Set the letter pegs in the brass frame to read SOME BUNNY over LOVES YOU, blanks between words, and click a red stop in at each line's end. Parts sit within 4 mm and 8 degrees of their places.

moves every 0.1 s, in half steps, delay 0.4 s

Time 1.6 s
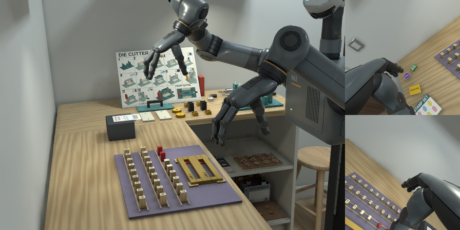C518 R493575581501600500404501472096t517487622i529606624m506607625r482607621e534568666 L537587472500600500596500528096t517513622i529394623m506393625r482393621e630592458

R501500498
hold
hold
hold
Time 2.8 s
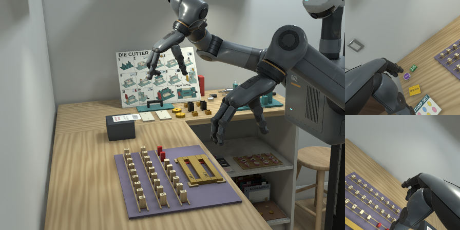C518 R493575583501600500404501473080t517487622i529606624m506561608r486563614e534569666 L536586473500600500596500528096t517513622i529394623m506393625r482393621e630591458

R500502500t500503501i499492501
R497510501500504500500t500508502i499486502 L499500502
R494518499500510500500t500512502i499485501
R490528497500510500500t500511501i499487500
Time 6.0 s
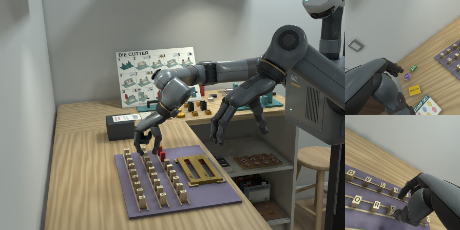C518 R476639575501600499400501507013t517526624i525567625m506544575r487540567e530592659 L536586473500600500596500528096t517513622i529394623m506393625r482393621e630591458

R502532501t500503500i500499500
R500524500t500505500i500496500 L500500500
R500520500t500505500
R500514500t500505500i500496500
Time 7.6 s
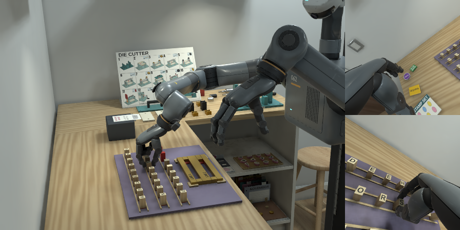C518 R476650575501600499400501507004t516533623i525562624m506544570r487540563e531596659 L536586473500600500596500528096t517513622i529394623m506393625r482393621e630591458

R579472458e493498480
R593492450500500500500e492508470
R598502450e491512463
R595500451500500500500
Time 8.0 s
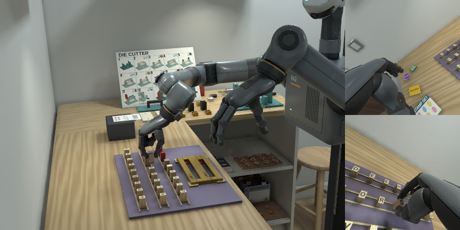C518 R480640574500600499400500507004t516533623i525562624m506544568r487541561e531593659 L536586473500600500596500528096t517513622i529394623m506393625r482393621e630591458

R583500455499500502500
R573500461e490480457 L499500502
R553500472e491464463
R533500482500500500500e493464475
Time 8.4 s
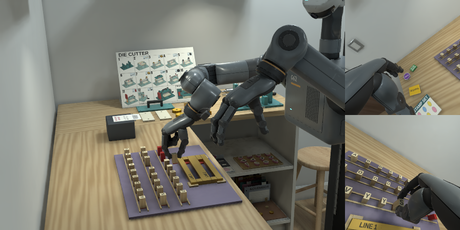C518 R500638563499600498400499507004t516533623i525562624m506544567r487541560e529594653 L536586473500600500596500528096t517513622i529394623m506393625r482393621e630591458

R516500493
R505500499
hold
hold
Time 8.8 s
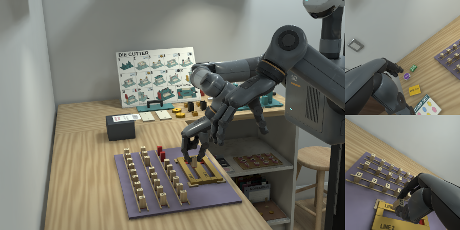C518 R514638556498600498400498507004t516533623i525562624m506544567r487541560e527590644 L536586473500600500596500528096t517513622i529394623m506393625r482393621e630591458

R500520500502500501500
R502538501
R503540499 L501500498
R501534498499500502500
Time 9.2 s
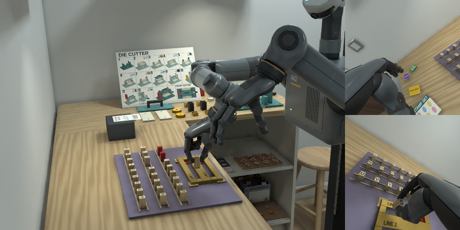C518 R516638555498600498400498507004t516533623i525562624m506544567r487541560e527588643 L536586473500600500596500528096t517513622i529394623m506393625r482393621e630591458

R500528496
R500520496t501503499r500500499
R501514498t500501500i500499500r500500499
R501510498t500499500i500501500r500500501
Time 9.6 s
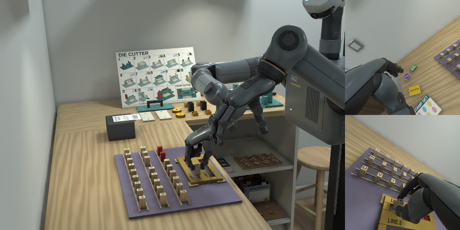C518 R516645555498600499400498507004t516533623i525562624m506544567r487541560e527590642 L536586473500600500596500528096t517513622i529394623m506393625r482393621e630591458

Rt500499500i500502500r500500501
Rt500498500i500502500
Rt500498500i500502500
Rt500496500i500502500m500500502r500500501
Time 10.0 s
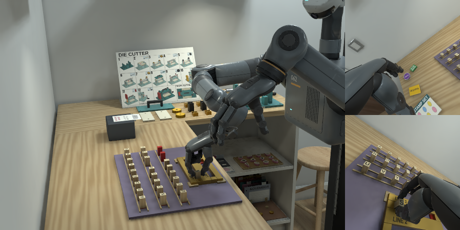C518 R516649554497600498400497507005t516532623i525562624m506544567r487541560e527593641 L536586473500600500596500528096t517513622i529394623m506393625r482393621e630591458

Rm500500504r500499503
Rt500497500m500500505r500499504
R500496500t501498500i500501500m500500505r500500504
R502480501r500500503
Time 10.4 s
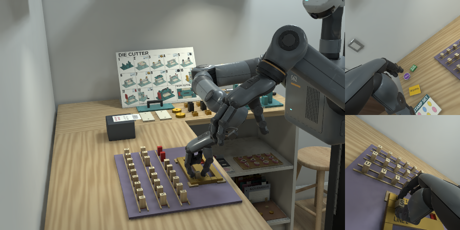C518 R516649554497600498400497507008t516530623i525564624m506544567r487541561e527593641 L536586473500600500596500528096t517513622i529394623m506393625r482393621e630591458

R497462498m500500502
R477460484501500498500 L501498503
R456472468
R440488452501500498500
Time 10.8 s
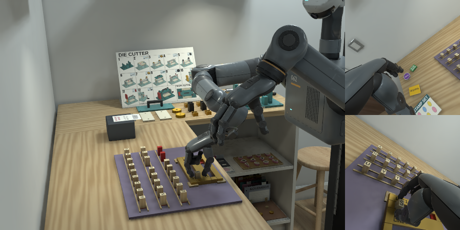C518 R516649554497600498400497507012t517527623i525566624m506544573r487540565e527593641 L536586473500600500596500528096t517513622i529394623m506393625r482393621e630591458

R426500444499500497500e501506450 L499502497
R424506443e503506446
R430506446500500500500e505502447
R439504454500500500500e506502448
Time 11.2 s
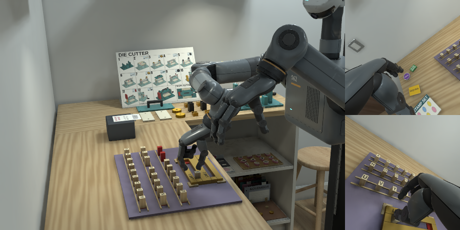C518 R509642549498600499400498507012t517526623i525566624m506544574r487540566e526589638 L536586474500600500596500528096t517513622i529394623m506393625r482393621e630591458

R449504464498500499500e507504460
R462502474498500499500 L499498502
R475502483
R488500493500500500500
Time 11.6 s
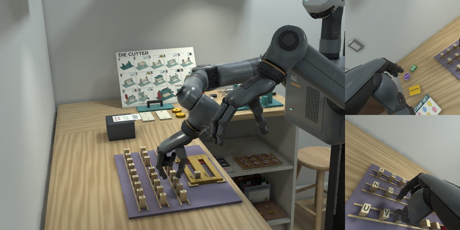C518 R494643537500600500400500508012t517526623i525566624m506544574r487540566e527589627 L536586473500600500596500528096t517513622i529394623m506393625r482393621e630591458

R497500498
hold
hold
R501512498499500502500
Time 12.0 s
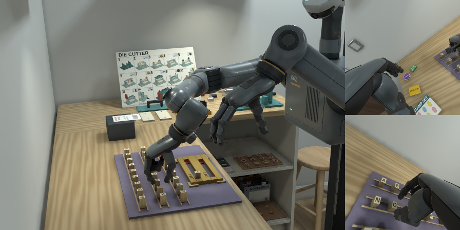C518 R486643532501600500400501508012t517526623i525566624m506544574r487540566e528590619 L536586473500600500596500528096t517513622i529394623m506393625r482393621e630591458

R500524496499502502500t500502500i500499500 L503500499
R500526496t500504500i500497500
R501522498 L500500500
R500516500t500503500i500497500
R500508500t500503500i500497500
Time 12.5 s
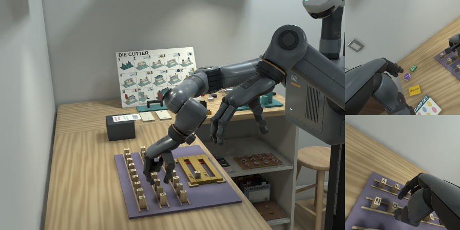C518 R486644532501600499400501508012t517526623i525566624m506544574r487540566e528590619 L536586473500600500596500528096t517513622i529394623m506393625r482393621e630591458

R500504500i500497500
Rt500503500i500496500
Rt500501500i500499500
Rt501504499i500497499m500500498r500500498
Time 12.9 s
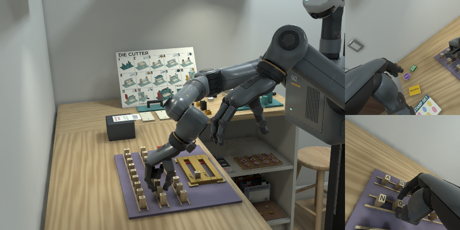C518 R486649531500600499400500509007t517530623i525563624m506544574r487540566e529592618 L536586473500600500596500528096t517513622i529394623m506393625r482393621e630591458

Rm500500497r500500497
Rt501505499i500495499m500500497r500500497
Rt500505499m500500497r500500497
R501498503m500500497r500500497
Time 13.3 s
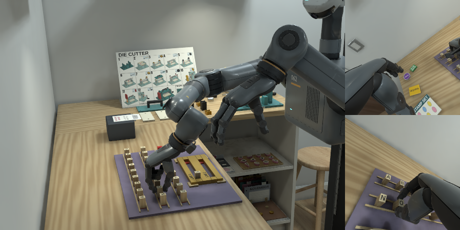C518 R486650531500600499400500508005t517531624i525561625m506544574r487540566e529592617 L536586473500600500596500528096t517513622i529394623m506393625r482393621e630591458

Rm500500497
Rm500500497r500501498
R499500502 L499500502
hold
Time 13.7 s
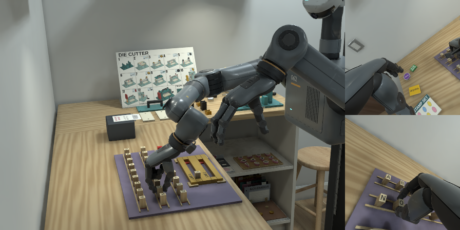C518 R486650531500600499400500508004t517532623i525561625m506544571r487540563e529592617 L536586473500600500596500528096t517513622i529394623m506393625r482393621e630591458

R500488500 L500500500
R501466498
R511450509
R528444528
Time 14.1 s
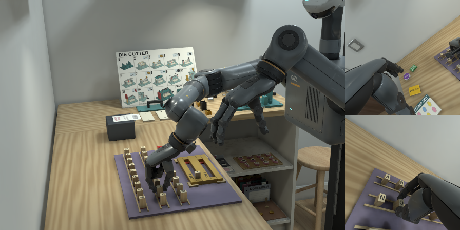C518 R486649531500600499400500508004t516532623i525561625m506544567r487541560e529592618 L536586473500600500596499528096t517513622i529394623m506393625r482393621e630591458

R547456547499502502500e489488556
R563480564e491500568
R572500571500502500500t502504499
R574504572500502500500
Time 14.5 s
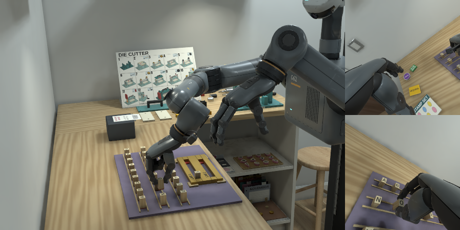C518 R488642533500600499400500508004t516532623i525561625m506544567r487541560e528589619 L536586473500600500596500528096t517513622i529394623m506393625r482393621e630591458

R569504565500502500500
R559504554
R545504542
R532504530502502501500
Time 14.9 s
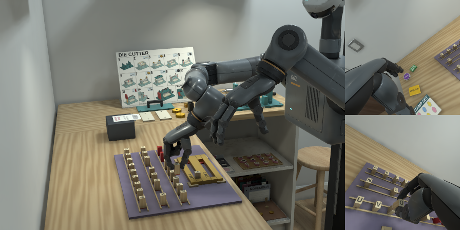C518 R502638546499600498400499510004t517532623i525561625m506544567r487541560e526588633 L536586473500600500596500528096t517513622i529394623m506393625r482393621e630591458

R518502517
hold
R502500501
hold
